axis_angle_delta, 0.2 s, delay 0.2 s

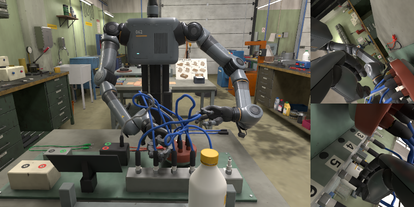R 694 60 128, 97 -19 -14, 18 98 -4, 10, tips 16 34 123, 25 61 125, 6 60 124, -14 43 56. L 476 232 162, 66 -75 -6, 74 66 -12, 22, tips 17 -28 124, 25 -66 125, 6 -66 124, -13 -40 66. Base. Camera 1281 106 473, -96 -8 -28, -8 100 -1

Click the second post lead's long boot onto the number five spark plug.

right position: 0.0 -0.1 0.3; rotation: 0.62 0.17 -0.77 0.3; gripper: 0.0; thumb: 0.5 3.4 -1.6; index: -0.2 -2.0 -0.8; middle: 0.0 -1.7 -0.8; ring: 0.0 0.0 0.0
left position: 0.0 0.0 0.0; gripper: 2.2; thumb: 0.0 0.1 0.0; index: 0.0 -0.1 0.0; middle: 0.0 -0.1 0.0; ring: 0.0 0.0 0.0
base: 0.0 0.0 0.0
